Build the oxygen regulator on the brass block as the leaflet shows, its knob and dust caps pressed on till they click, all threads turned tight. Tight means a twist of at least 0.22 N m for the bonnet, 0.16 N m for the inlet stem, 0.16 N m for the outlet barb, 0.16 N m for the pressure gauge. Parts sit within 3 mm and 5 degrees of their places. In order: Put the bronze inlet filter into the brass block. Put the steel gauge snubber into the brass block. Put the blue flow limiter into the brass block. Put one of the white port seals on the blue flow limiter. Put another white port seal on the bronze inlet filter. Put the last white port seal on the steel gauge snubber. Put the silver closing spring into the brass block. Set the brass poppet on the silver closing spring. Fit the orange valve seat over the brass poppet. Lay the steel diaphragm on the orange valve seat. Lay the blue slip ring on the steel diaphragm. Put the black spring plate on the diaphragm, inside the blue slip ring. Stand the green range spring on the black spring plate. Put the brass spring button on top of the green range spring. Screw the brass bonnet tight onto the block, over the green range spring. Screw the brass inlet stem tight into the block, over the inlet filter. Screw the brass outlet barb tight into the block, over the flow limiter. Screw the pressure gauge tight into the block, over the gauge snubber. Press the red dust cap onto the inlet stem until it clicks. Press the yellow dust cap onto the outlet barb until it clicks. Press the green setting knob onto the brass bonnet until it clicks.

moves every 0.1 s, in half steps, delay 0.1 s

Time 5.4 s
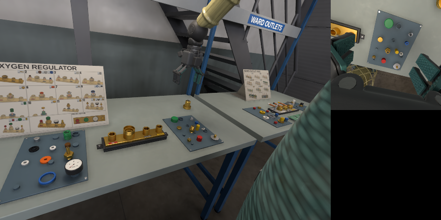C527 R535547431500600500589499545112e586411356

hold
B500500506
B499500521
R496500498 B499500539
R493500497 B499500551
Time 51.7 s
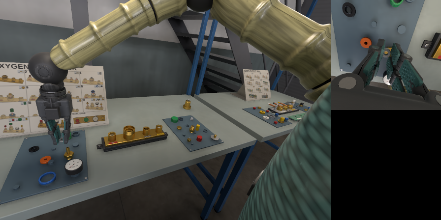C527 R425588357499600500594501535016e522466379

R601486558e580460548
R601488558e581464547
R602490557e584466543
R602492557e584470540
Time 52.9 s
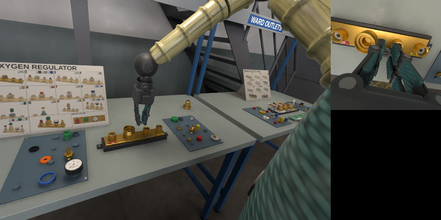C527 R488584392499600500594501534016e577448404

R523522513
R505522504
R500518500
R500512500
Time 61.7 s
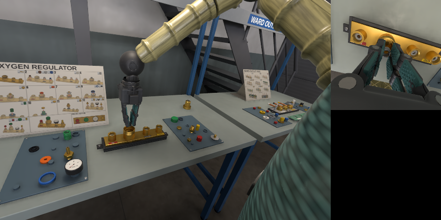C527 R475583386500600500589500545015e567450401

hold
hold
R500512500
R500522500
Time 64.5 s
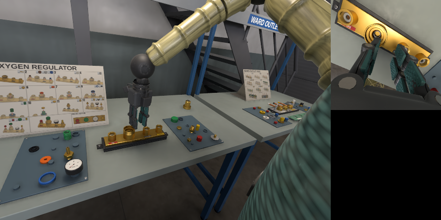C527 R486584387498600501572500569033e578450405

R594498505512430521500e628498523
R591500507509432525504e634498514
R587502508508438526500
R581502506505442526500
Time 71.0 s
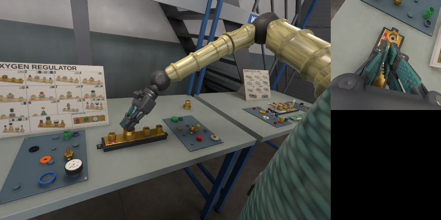C527 R473589384451579463440500580005e601479424

R499504498
hold
hold
hold
R500500500500500500510
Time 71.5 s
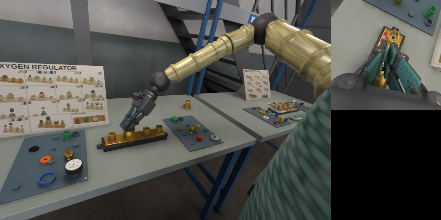C527 R473590384451579463440500580005e601480424

R500500500500500500505
hold
hold
hold
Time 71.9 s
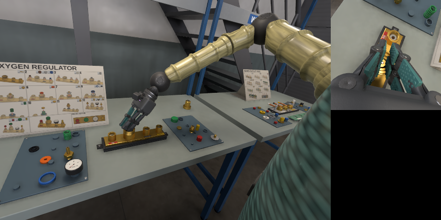C527 R473590384451579463440500580011e601480424

hold
R499494498
R499490498
R500484500
R502480499
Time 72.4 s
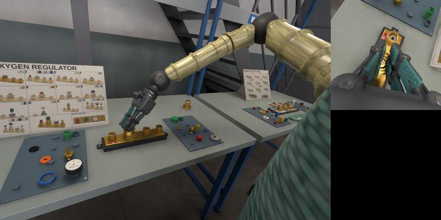C527 R473589384451579463440500580011e601479424

R498476497
R490476492500504500500
R473480482500510500500
R454488466502520499500
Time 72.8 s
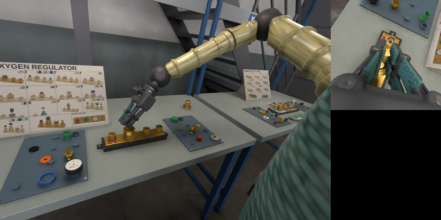C527 R472584383450579464442500582011e601476423

R440498456502526496512e393416446
R433500453503526493500e378414432
R435502456503526491534e371412413
R437502460507526488500e366412395
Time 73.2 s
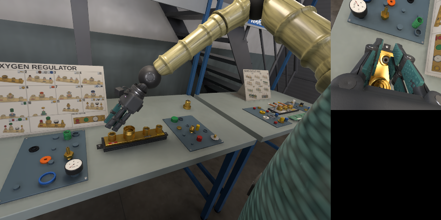C527 R459583374447581475458501591027e581460413

R439504459507526486538e368426388
R434506455507526478500e372442386
R426510453507528474519e372462383
R421512454507530471500e378484391
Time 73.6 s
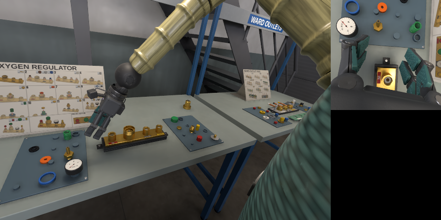C527 R445584366455588488476500597076e554446391

R421514454506530470500e391506407
R421514454503530469500
R424518454502530467500
R425520456501528468500
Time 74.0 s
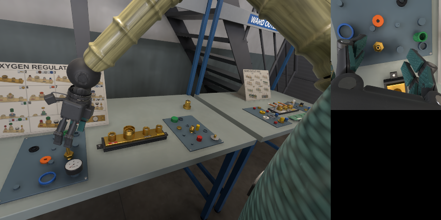C527 R428587356475597499499500600081e530447372

R426524458498528472500
R440528468497524478500
R456530474498516482500e448568484
R474528486498510487500e470560505
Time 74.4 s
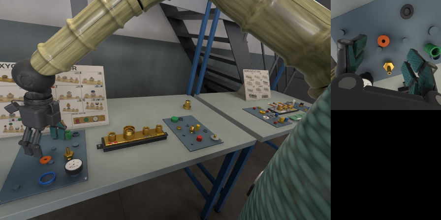C527 R413592348494600501518500598081e512459360

R489526495499504491500e484546513
R498518501e494526513
R500510500
R502504499
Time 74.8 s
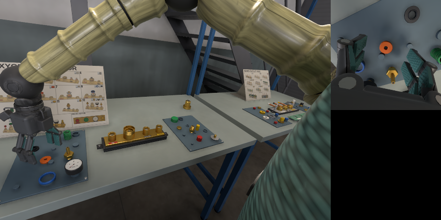C527 R411597347500600500521500598081e508470362

hold
R500500500
hold
R500500500500500500461
R500506500500504500500
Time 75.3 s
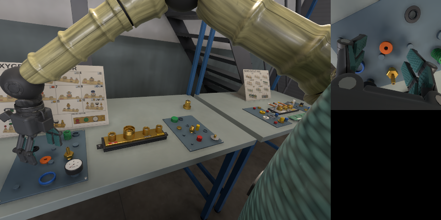C527 R411598347500600500520500598081e508470362

R500516500500510500500e498516508
R500524500500508500500e498524516
R499528503e496528515
R500522500e498520511
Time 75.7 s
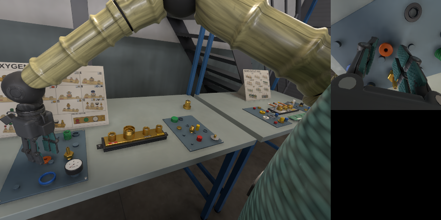C527 R411601347500600500525500597042e507473364

R502516499
R500508500
R500506500500500500480
hold
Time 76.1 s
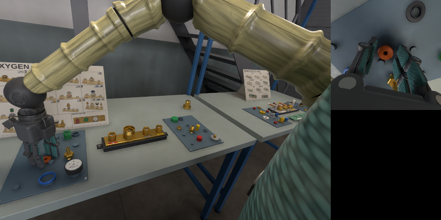C527 R411605347500600500525500597042e507476365

hold
hold
hold
hold
R500484500500500500490
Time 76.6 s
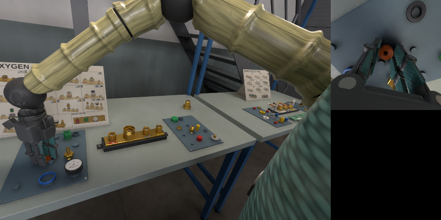C527 R411605347500600500525500597029e506477365

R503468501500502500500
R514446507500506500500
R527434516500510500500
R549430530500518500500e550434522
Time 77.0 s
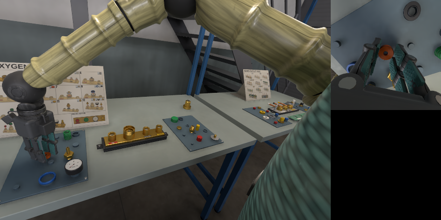C527 R412601347500600500526500597029e509471365

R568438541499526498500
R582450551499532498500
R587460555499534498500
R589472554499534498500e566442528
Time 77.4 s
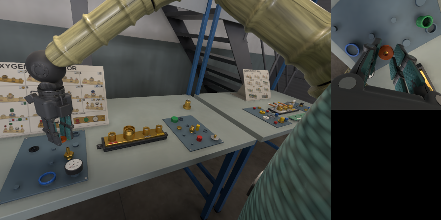C527 R425586356499600501544500590028e521456369

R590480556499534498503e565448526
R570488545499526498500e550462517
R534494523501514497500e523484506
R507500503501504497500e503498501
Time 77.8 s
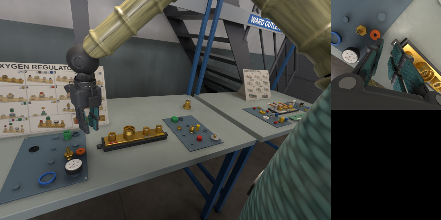C527 R443581366499600500563501578022e534444374

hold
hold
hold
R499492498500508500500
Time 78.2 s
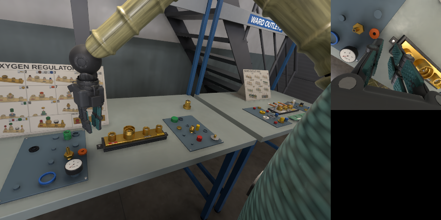C527 R444581367500600500564500577022e535444374

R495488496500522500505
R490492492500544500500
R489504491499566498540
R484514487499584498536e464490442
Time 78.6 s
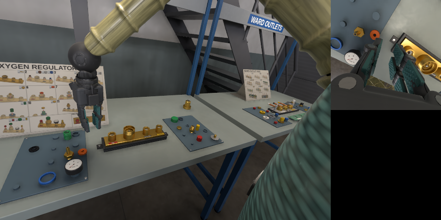C527 R443579366500600500577500564027e533442370

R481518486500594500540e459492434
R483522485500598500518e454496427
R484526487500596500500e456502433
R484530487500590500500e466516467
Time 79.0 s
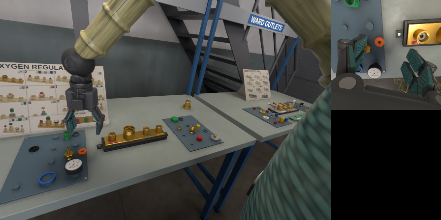C527 R440583363500600500600500502080e524440356

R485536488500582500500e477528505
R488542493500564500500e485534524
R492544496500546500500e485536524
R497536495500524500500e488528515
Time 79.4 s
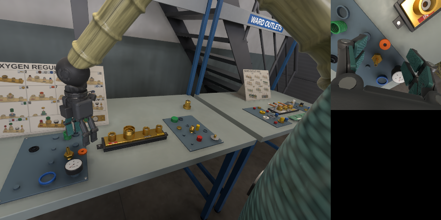C527 R436591361500600500584500446080e519445354

R498526497500508500500
R499516498
R500510500
hold
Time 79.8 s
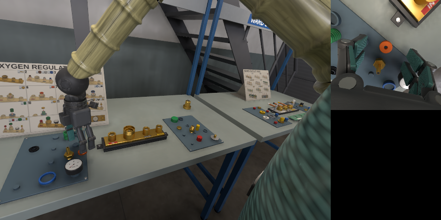C527 R436597361500600500577500437080e516450356

hold
R502500499
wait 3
R499510498500500500466e497510509
R497520499e497518517
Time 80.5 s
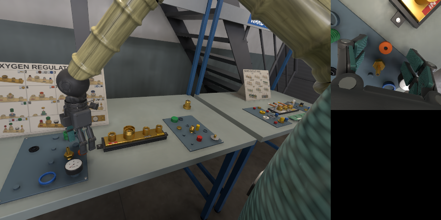C527 R436598361500600500578500437080e516450356

R497526499e495522518
R498526501e495522518
R502520499
R502514499
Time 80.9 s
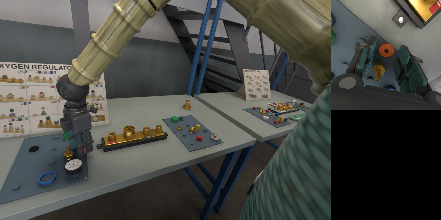C527 R435603361500600500578500437046e515455360

R500508500
R500504500500500500476
hold
hold
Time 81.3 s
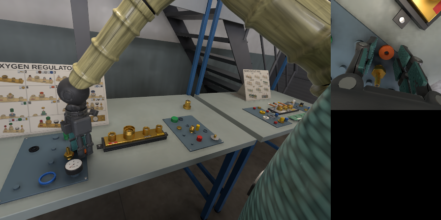C527 R435605361500600500578500437039e514456360

hold
R500500500
hold
R500500500500500500490
hold
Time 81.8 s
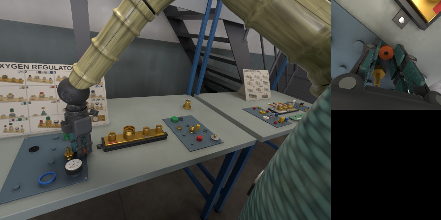C527 R436605361500600500578500437029e514456360

hold
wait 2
R500484500
R504466502500498500500
R520446513500484500500
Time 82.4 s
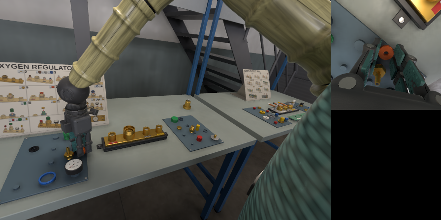C527 R435603361500600500578500437029e514456360

R541434526500466500500e561456541
R563434540500448500500e582456566
R577444552500434500500e595464579
R586454558500426500500
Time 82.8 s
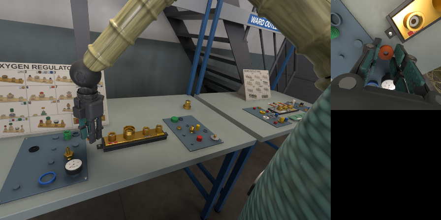C527 R446590367500600501593501462029e526446367

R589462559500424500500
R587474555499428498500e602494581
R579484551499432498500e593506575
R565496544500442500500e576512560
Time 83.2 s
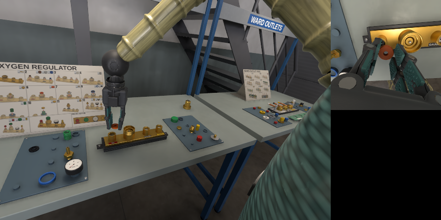C527 R464583379499600500599501516029e549442384

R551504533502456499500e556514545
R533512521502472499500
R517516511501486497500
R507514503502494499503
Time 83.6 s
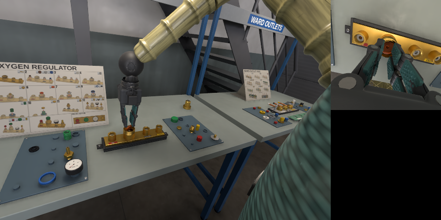C527 R474584385500600500590500544019e562444395

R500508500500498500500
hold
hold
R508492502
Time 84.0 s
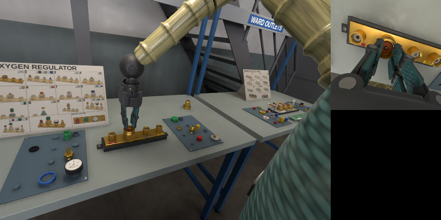C527 R475585386500600500589500545022e562445395

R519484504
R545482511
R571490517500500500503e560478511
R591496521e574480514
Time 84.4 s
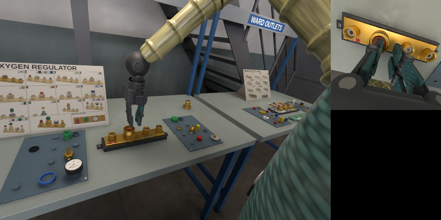C527 R482583387500600500589500545022e566443396

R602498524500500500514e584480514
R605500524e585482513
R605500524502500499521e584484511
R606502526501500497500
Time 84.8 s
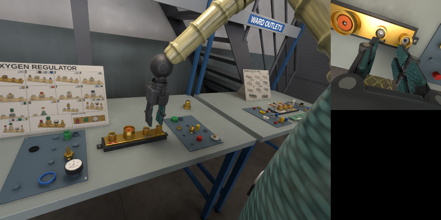C527 R503583392499600500589501545041e584438398

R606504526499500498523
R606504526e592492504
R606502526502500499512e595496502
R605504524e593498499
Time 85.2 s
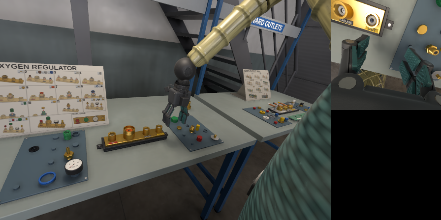C527 R526584398499600500589501545076e603436400

R605506524e593500496
R604506527e594502493
R604508527e595504492
R604510527e595508488
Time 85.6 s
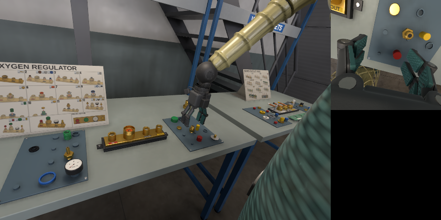C527 R549585403499600500589501545080e625436399

R603510525e594510483
R595510524e584510483
R585512520e570510483
R567516518e552510487
